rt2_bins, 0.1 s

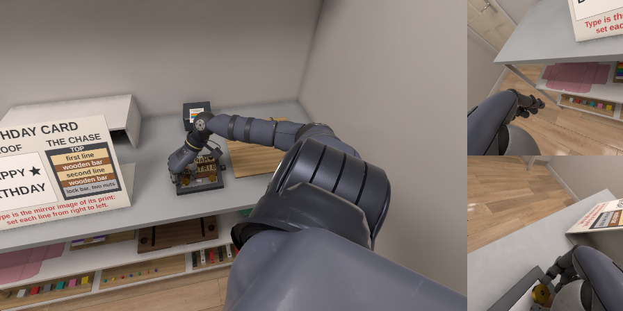R 448 -368 35, -1 0 -100, 48 88 -1, 16, tips 15 26 124, 15 69 125, 6 44 74, -9 41 66, -21 39 59. L 611 228 99, 0 0 -100, -100 0 0, 96, tips 15 12 123, 21 -106 124, 4 -106 125, -13 -107 122, -28 -104 102. Base. Head -60 48. Camera 89 -68 655, 33 -58 -75, -87 -50 0

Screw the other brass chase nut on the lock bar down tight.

0 128 128 128 128 128 168 214 128 128 128 128 128 128 128 128 128 128 128 128 128 128 128 128 128 128 128 128 128 0 128 128 128 128 128 128 128 128 128 128 128 128 128 128 128 128 128 128 128 128
